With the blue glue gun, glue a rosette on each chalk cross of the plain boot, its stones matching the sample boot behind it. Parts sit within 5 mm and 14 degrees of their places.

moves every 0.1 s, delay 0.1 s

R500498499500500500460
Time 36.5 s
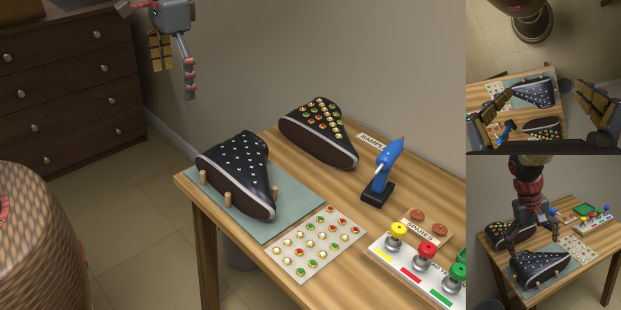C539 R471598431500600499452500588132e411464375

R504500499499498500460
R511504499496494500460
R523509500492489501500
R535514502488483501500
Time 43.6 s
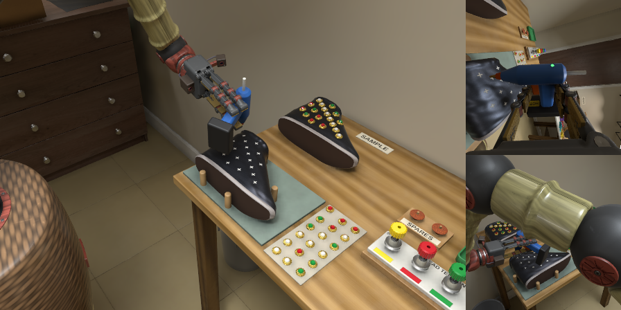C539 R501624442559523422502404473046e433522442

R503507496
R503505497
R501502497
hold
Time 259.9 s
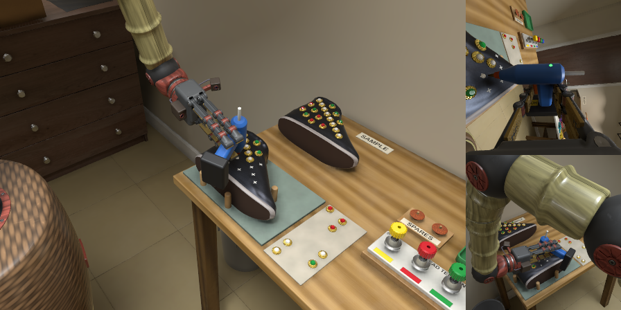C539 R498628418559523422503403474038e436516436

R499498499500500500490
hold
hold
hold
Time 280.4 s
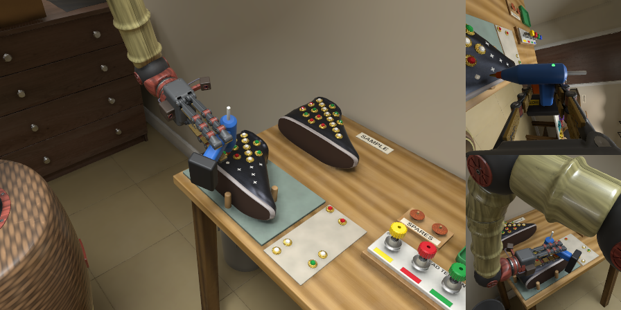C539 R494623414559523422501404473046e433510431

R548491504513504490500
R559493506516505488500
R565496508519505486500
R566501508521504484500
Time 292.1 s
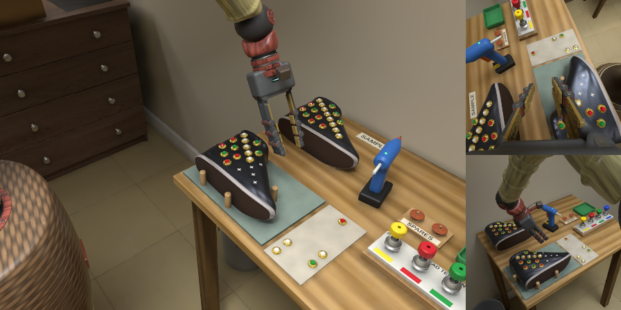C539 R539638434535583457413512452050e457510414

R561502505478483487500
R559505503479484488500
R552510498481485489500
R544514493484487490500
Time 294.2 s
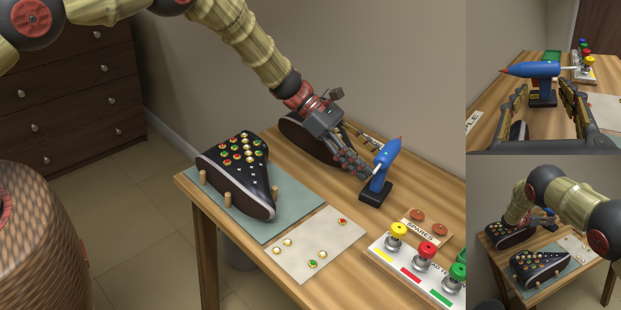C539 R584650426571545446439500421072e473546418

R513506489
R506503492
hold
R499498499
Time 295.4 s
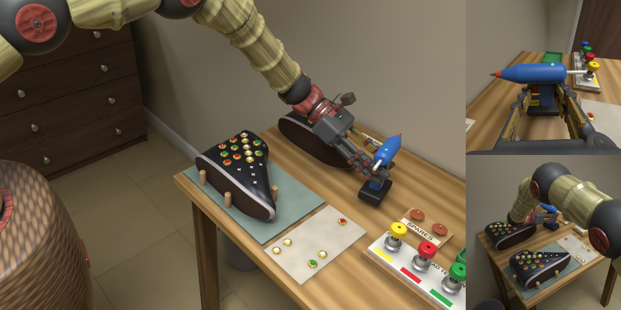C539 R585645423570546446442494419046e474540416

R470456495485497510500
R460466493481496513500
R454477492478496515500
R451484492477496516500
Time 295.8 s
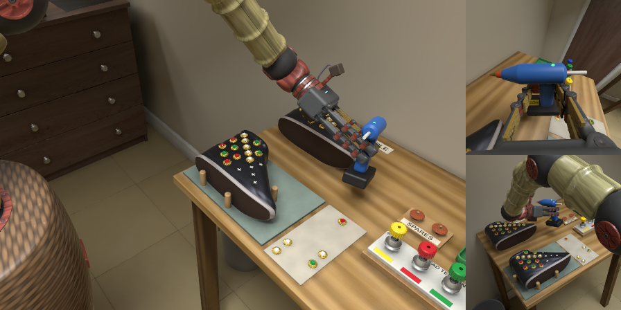C539 R569631421566543438451462421046e466525417

R449488491477496516500
R448488490476496516500
R447488490476495517500
R446489491477495517500
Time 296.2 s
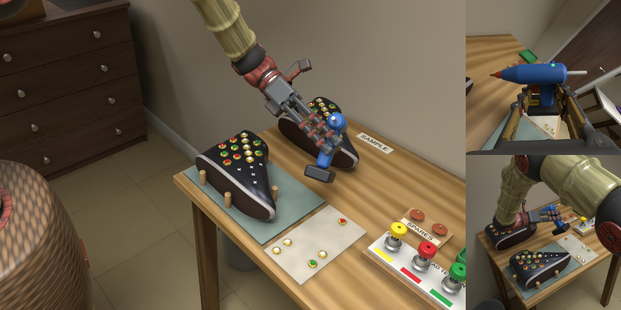C539 R547626418561536430471427438046e457518421

R443492490477496516500
R441496490477496516500
R445501491480496514500
R452503491484498511500
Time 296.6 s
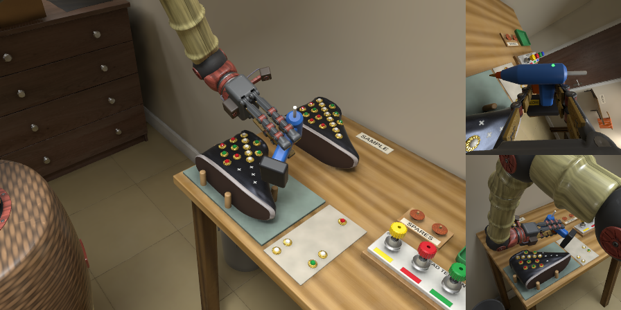C539 R522625415560527424494407463046e448515427

R466503493489499507500
R478503495493499505500
R490502497
R496502498
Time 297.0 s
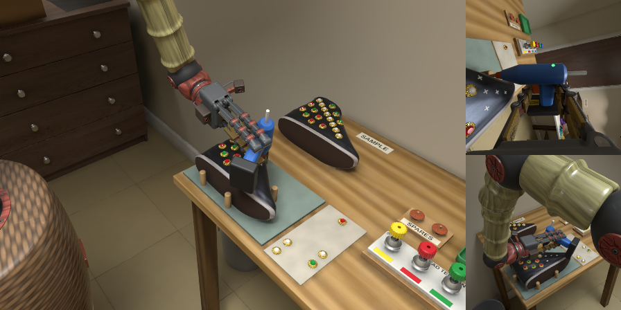C539 R512627413559523423502404474046e444517430

hold
hold
hold
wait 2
R500498499
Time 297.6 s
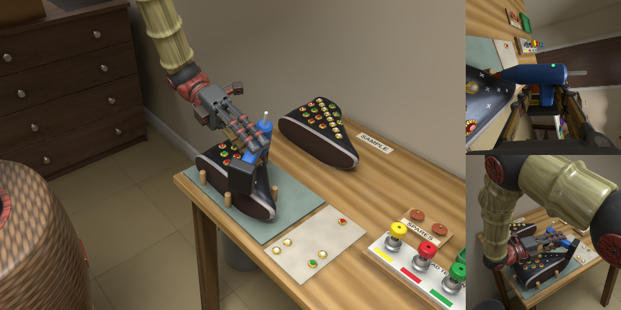C539 R512628413559523422502404474046e444517430

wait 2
R499497499
hold
R500498499
R501501497
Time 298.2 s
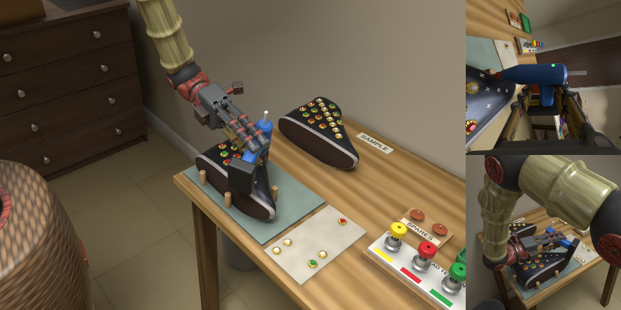C539 R512628414559523422502404474046e444517431

R502502496
R501501497
hold
R499498499499500500490
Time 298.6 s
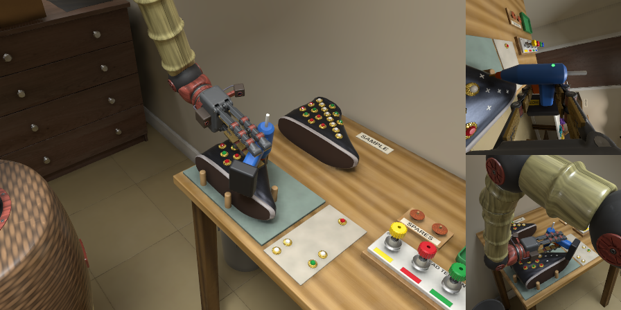C539 R513629413559523422502404474046e445518431

hold
R500498499500500500500
hold
hold
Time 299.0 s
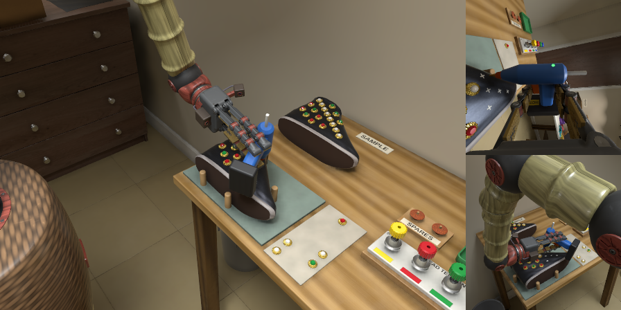C539 R513629413559522422502404474044e445518431

R499498498500500500490
R499498498500500500490
R499498499500500500490
R500498499499500500490
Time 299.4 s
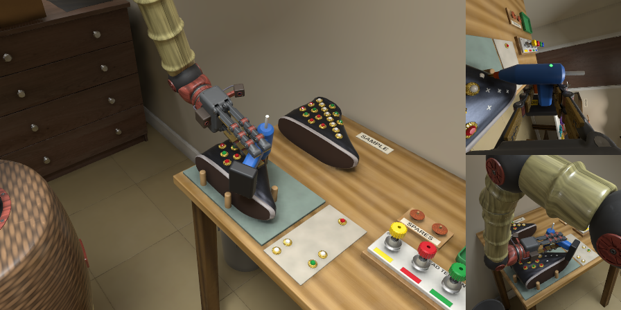C539 R512629413559523422502404474038e445518431

R500498499499500500490
hold
R499498499501500500510
R499497498501500500505
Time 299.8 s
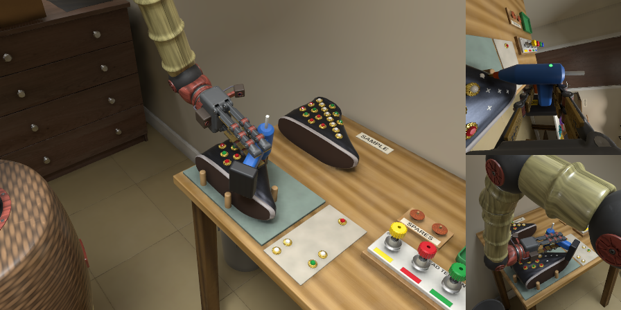C539 R513629413559523422502404474038e445518431

R499496498
R500494499
R500491499
R500488499
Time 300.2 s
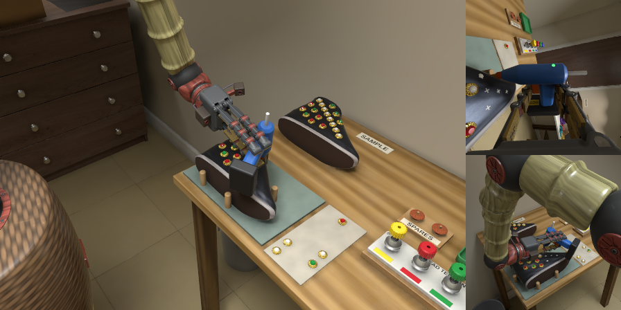C539 R513627413559523422502404473046e444516430

R502486499
R515488501504501497500
R531492504509503493500
R549496507514504489500
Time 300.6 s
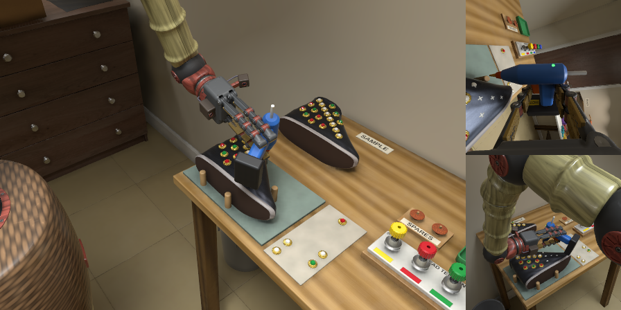C539 R519623414558525423497406467046e446514427

R559500509519505485500
R561502510523505483500
R559505510524505482500
R556507509525505481500
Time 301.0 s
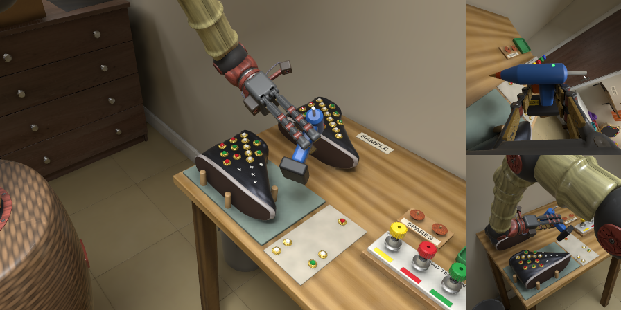C539 R546625418558535427471424441046e457519422

R555508509525505481500
R554509509525505481500
R553511509525505482500
R551516508524505482500
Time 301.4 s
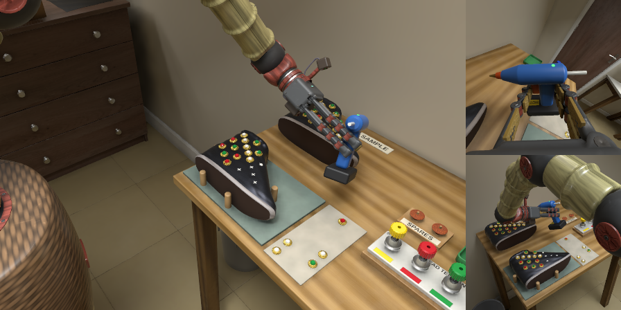C539 R570631422563543435448462424046e466528418

R547522508522505483500
R535534506518504486500
R522542504514502489500
R510536502508500493500
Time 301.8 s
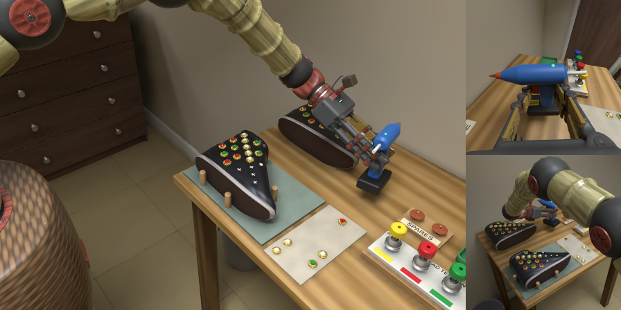C539 R586645425568545442437495422046e474544417

R503523500504500497520
R499509499502500499500
hold
hold
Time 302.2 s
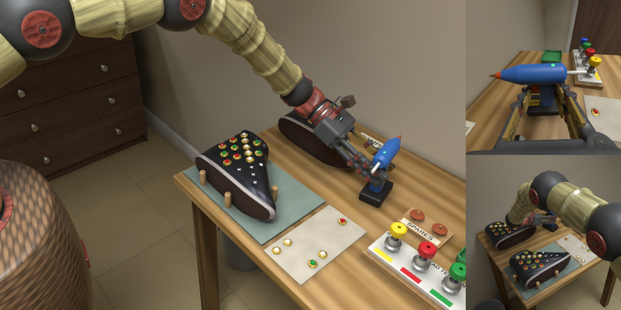C539 R587652425569545444437500422047e475550417

R499499499
hold
hold
hold
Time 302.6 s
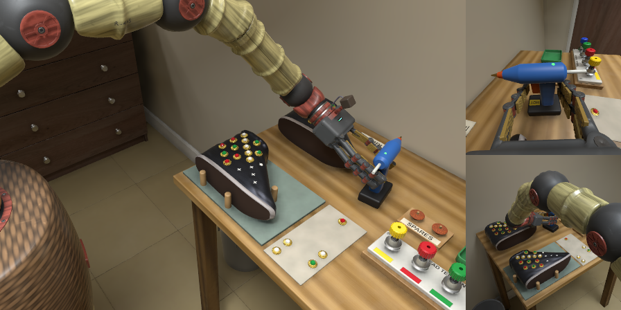C539 R587652425569545444437500422066e475550417

hold
hold
R492494504
R484489510
R476482516501500500500
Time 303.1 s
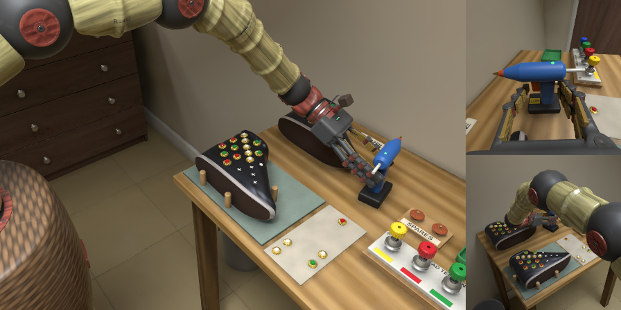C539 R584650427570545444438500422066e473547419

R470481516502501501460
R471486504505503503460
R475494487509506506460
R477501467514509510500
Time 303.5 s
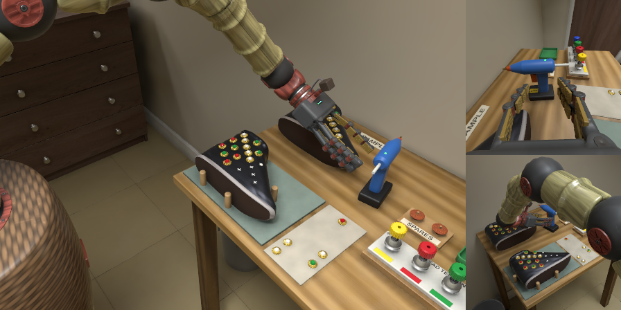C539 R572645430566552445435503424066e468535419

R476506452518512514500
R473507444522513516464
R471507442523514517500
R471507442523514517500
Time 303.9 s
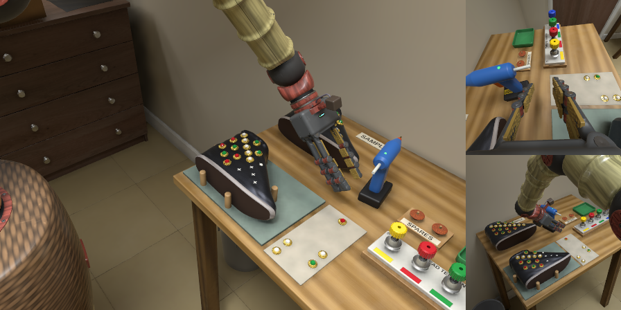C539 R560648408543579456421509439035e469516402

R472508442523515517500
R472508442523515517500
R472510443523514516500
R475516449521513514500
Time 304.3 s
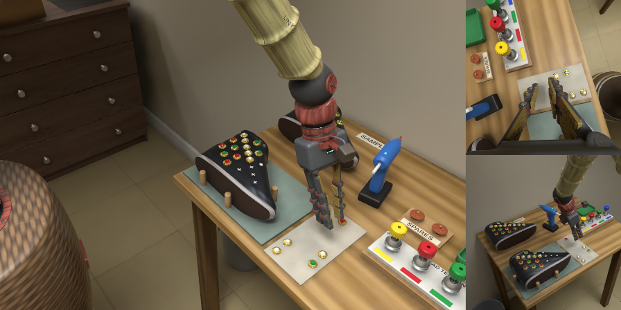C539 R547653384515597480408506460024e472505379

R480520457518511512500
R486521472513507509500
R492517485507504505500
R496510495
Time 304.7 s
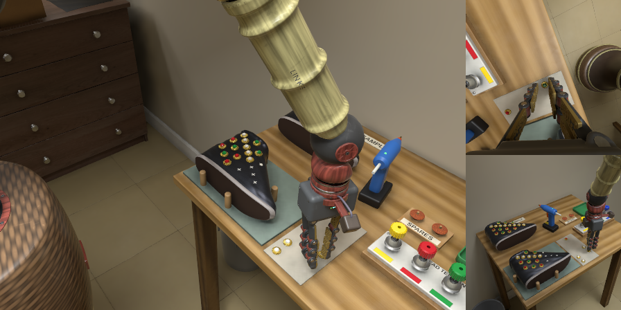C539 R541662371501600500404501472024e478508364

R497504499500501501500
R498500500
R498499499500500500500
hold
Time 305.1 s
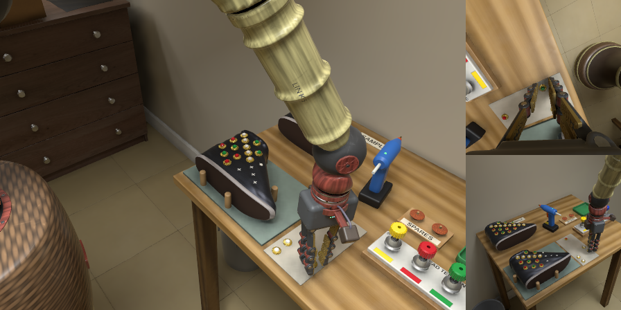C539 R541663371500600500404500473024e479509364

R499498500
hold
hold
R498498501
R498498502
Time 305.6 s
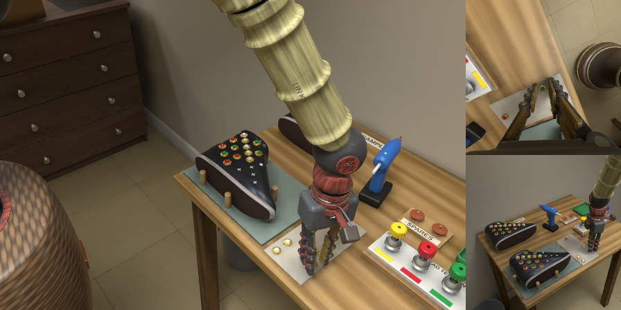C539 R541663371500600500404500473024e479509364

hold
hold
hold
R499502502
R499506503
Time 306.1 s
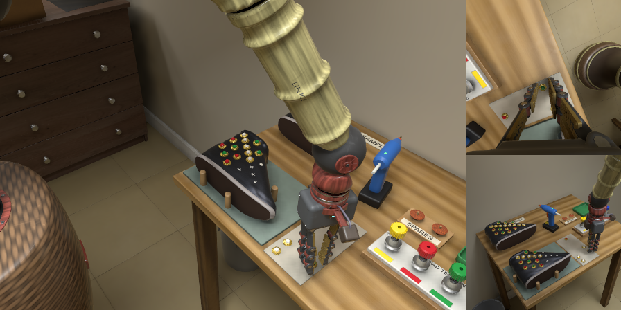C539 R541663372500600500404500473024e479510364

R498507502
R499504501500500499491
R499501501
hold
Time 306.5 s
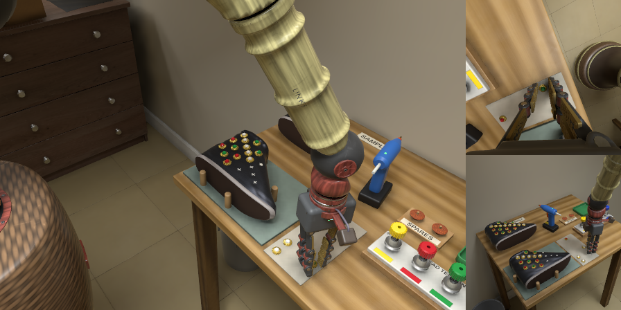C539 R541667372500600500404500473024e480512365

R499499500
hold
R499499500500500500500
hold
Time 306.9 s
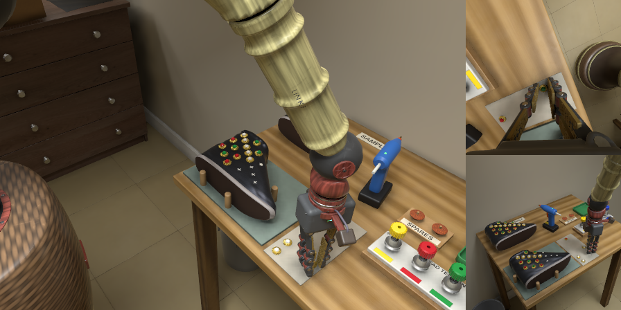C539 R541667372500600500404500473019e480512365

hold
hold
R498489501
R497478504500499500500
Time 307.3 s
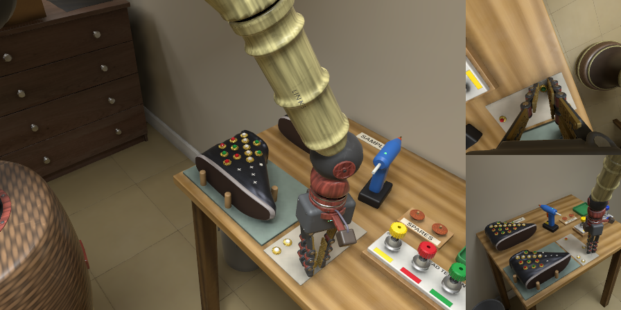C539 R541666372500600500404500473019e479511365

R495464513501495502500
R490457523502489505500
R488454536503484506500
R484457546503480508500
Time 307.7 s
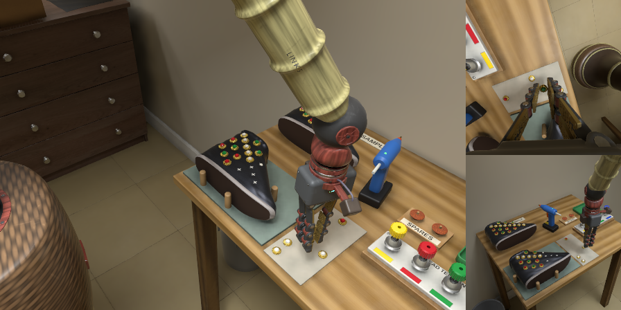C539 R538649382495600502409496459019e472501369

R481467554503477509500
R479477559504476510500
R477488562505476510500
R477495562505476509500
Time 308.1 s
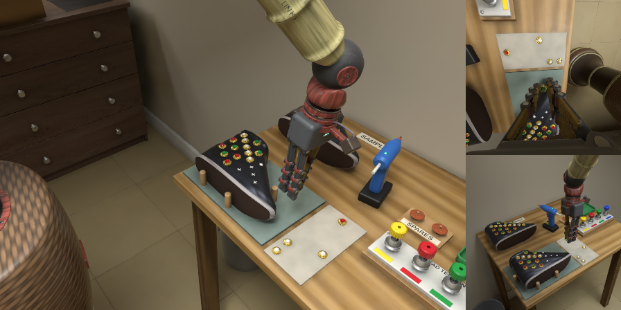C539 R529639407481598503430488430019e469499380

R478501556505479508500
R479506548504483507500
R484510531503488505500
R489510517502494503500
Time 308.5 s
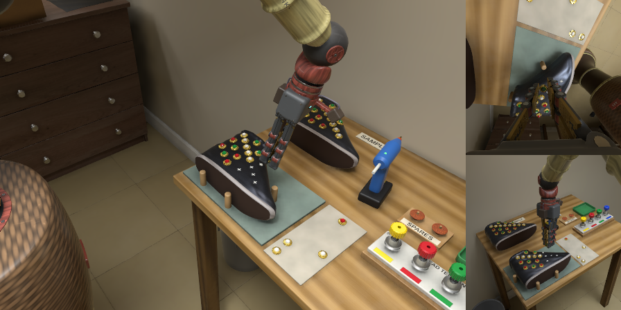C539 R522641427470596500452485414019e470506392

R494507506502498501500
R497504500
hold
hold
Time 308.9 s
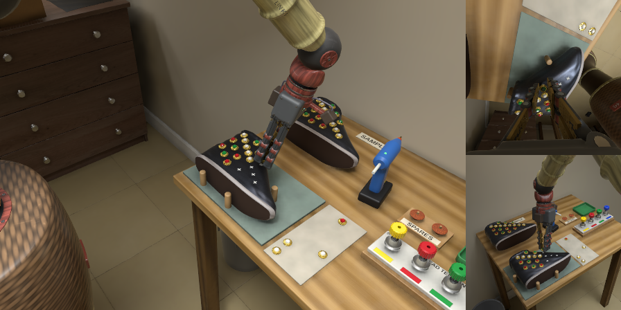C539 R520644429469595502453487413019e470508394

hold
Re507504504
hold
hold
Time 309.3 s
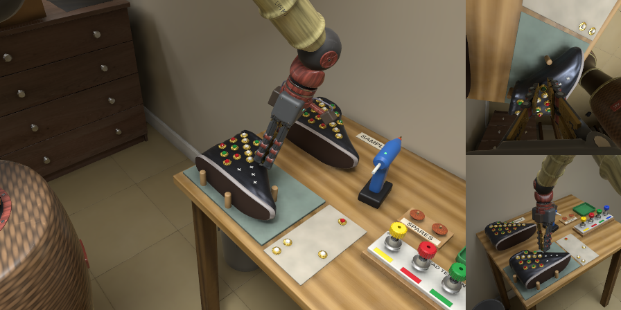C539 R520644429469595502453486413019e471507394

R497502499
R496505499
R496506499
R498504499500500500510
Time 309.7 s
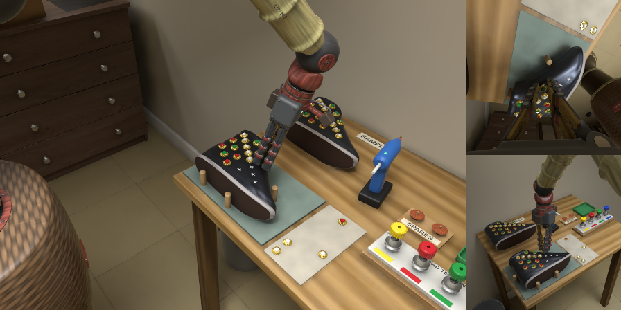C539 R519646429469595502453486413019e471508394

R498502499500500500505
hold
hold
hold
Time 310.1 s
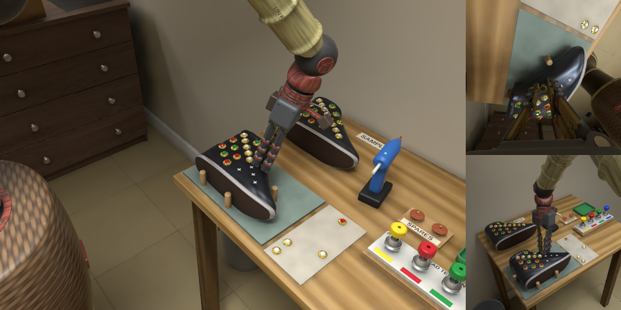C539 R519647429469595501453486413024e471508395

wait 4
R500499498
hold
R500499498
hold
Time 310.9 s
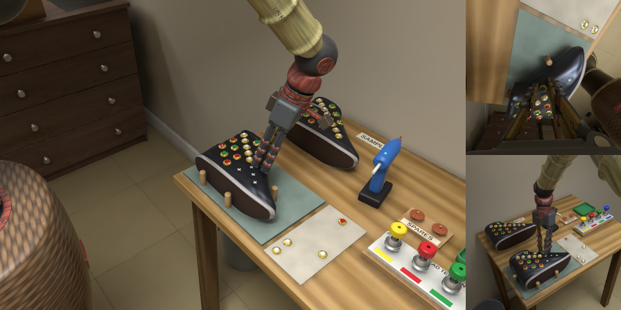C539 R519647429469595501453486413024e471509394

hold
R502490498
R506482499499500499540
R513478500498500496540
R517481502496500492540
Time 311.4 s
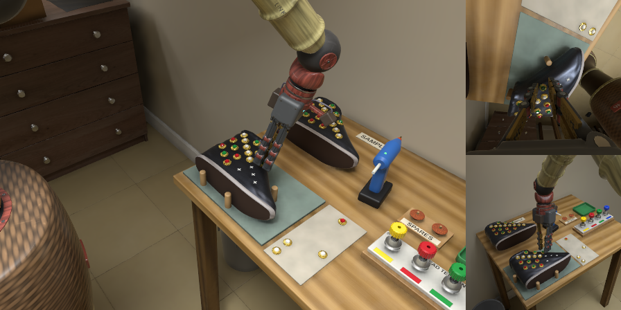C539 R521643429471596500453486413024e470506394

R525487504492501486540
R530495506489501481540
R535499507488501477540
R538498508487501474540
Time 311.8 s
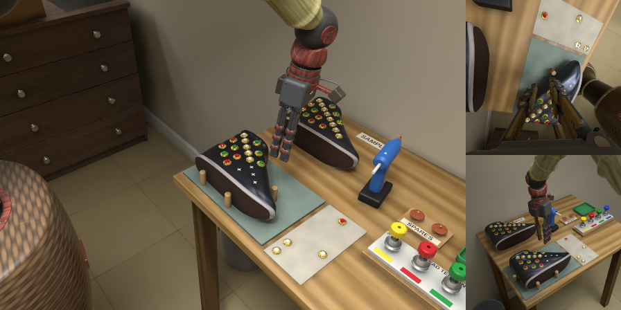C539 R533639431492599488449486415036e466505399

R540497508486501473500
R540498508486501473500
R540498508486501473500
R540498507487501473500
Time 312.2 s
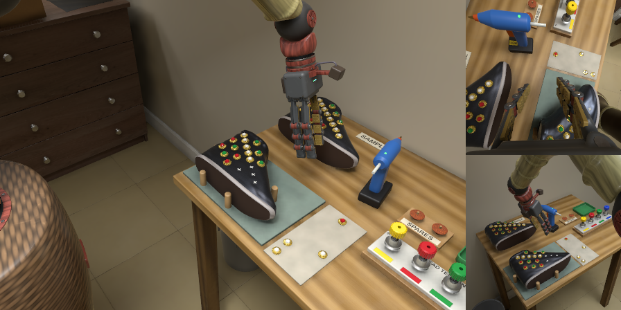C539 R551639434529590467443489419071e464512410

R540500505487501473500
R539504502486501473500
R535509497487501475500
R529512494489500478500
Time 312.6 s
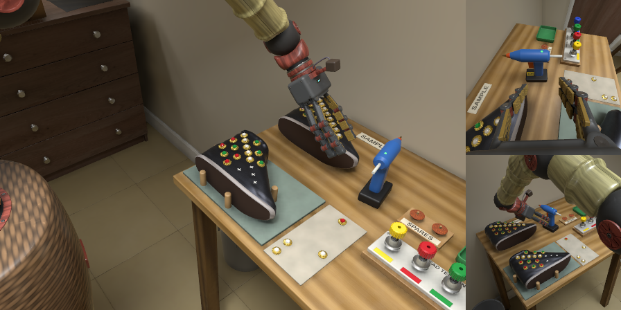C539 R568640436558565450438495422072e467529420

R521512492492500483500
R512510491495500489500
R505504493
Re505510504
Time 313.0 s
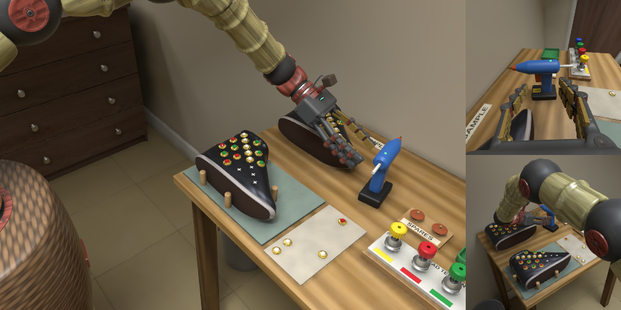C539 R577645434569546444437499422072e469541422

R499498498500499499500
R499500499
hold
hold
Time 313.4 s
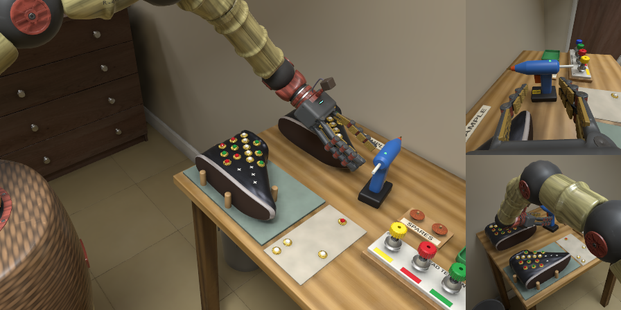C539 R577645433570546445438500422072e469541422

hold
hold
R499498497
hold
R500498498
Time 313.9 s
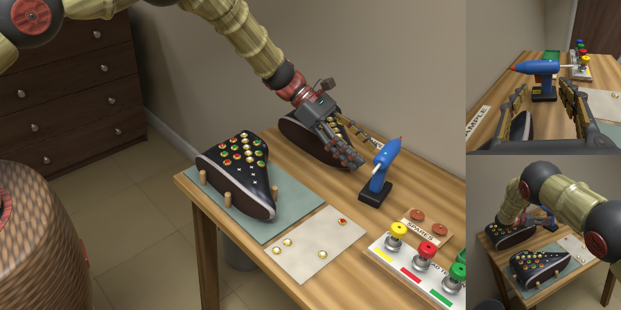C539 R577645433570546445438500422072e469541422

hold
hold
R505502493
R511506487
R517510482
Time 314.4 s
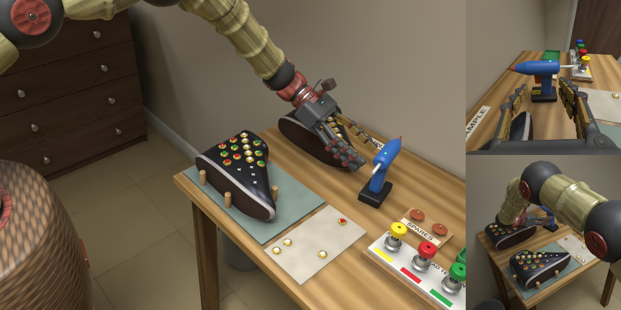C539 R578646431570546444438500422072e471543421

R519511482500499500471
R516510484
R512507489
R507502493500500499500
